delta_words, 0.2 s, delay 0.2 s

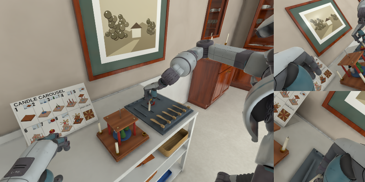R 81 504 786, -4 100 4, -72 -6 69, 1, tips 21 42 153, 24 71 155, 9 56 78. L -234 368 244, -7 86 51, 9 51 -85, 62, tips 22 -17 153, 30 -99 154, 6 -99 154. Camera 664, -1 47 88, 100 2 0

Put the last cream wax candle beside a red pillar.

R left 23 down 4 near 99 cw 9 tipright 1 close 1t502513496i502486495m500500500 L down 1 tipaway 0 open 1t500500500i500500500m500500500
